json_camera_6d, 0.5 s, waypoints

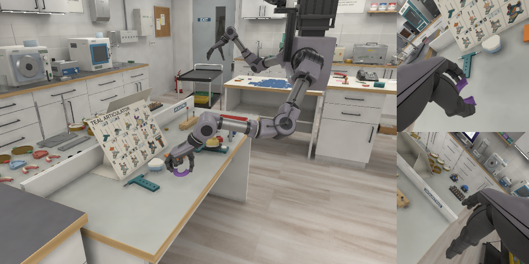R 134 -559 2025, 0 93 37, -99 -6 15, 96, tips 15 -12 123, 26 105 124, 5 106 125, -16 106 122, -40 102 103. L -72 152 1099, 0 93 37, 99 4 -10, 63, tips 15 -7 124, 24 -86 125, 5 -85 125, -12 -43 55, -28 -41 51. Base. Camera 650, 0 -93 -37
{"right": {"position": [0.134, -0.559, 2.025], "rotation": [-0.158, 0.365, -0.917, -0.987, -0.059, 0.147], "gripper": 0.096, "thumb": [0.015, -0.012, 0.123], "index": [0.026, 0.105, 0.124], "middle": [0.005, 0.106, 0.125], "ring": [-0.016, 0.106, 0.122], "little": [-0.040, 0.102, 0.103]}, "left": {"position": [-0.072, 0.152, 1.099], "rotation": [0.113, -0.367, 0.923, 0.994, 0.044, -0.104], "gripper": 0.063, "thumb": [0.015, -0.007, 0.124], "index": [0.024, -0.086, 0.125], "middle": [0.005, -0.085, 0.125], "ring": [-0.012, -0.043, 0.055], "little": [-0.028, -0.041, 0.051]}, "base": [0.000, 0.000, 0.000]}

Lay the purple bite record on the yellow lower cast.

{"right": {"position": [0.134, -0.559, 2.025], "rotation": [-0.158, 0.366, -0.917, -0.987, -0.059, 0.147], "gripper": 0.096, "thumb": [0.015, -0.012, 0.123], "index": [0.026, 0.105, 0.124], "middle": [0.005, 0.106, 0.125], "ring": [-0.016, 0.106, 0.122], "little": [-0.040, 0.102, 0.103]}, "left": {"position": [-0.071, 0.152, 1.100], "rotation": [0.113, -0.368, 0.923, 0.994, 0.043, -0.104], "gripper": 0.049, "thumb": [0.016, -0.020, 0.124], "index": [0.023, -0.078, 0.125], "middle": [0.005, -0.080, 0.124], "ring": [-0.012, -0.043, 0.055], "little": [-0.028, -0.041, 0.051]}, "base": [-0.040, -0.073, -0.001]}
